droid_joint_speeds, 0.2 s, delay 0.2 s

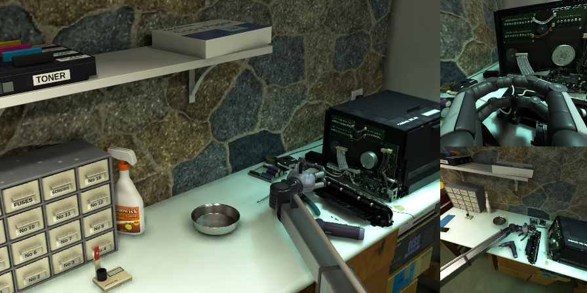R joints 77 305 313 91 46 0, 172 -1274 85, -54 -84 -1, -84 54 -1, 0, tips 18 -8 130, 18 5 130, -18 12 131, -18 -12 130. Torso joints 557. Camera 428 436 860, 4 -93 -38, -100 -5 1

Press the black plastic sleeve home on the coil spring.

[0.00, 0.002, 0.001, 0.00, 0.00, 0.00, 1.00, 0.000, 0.000, 0.000, 0.000, 0.000, 0.000, 0.000, 0.000, 0.000, 0.000, 0.000, 0.000, 0.000]
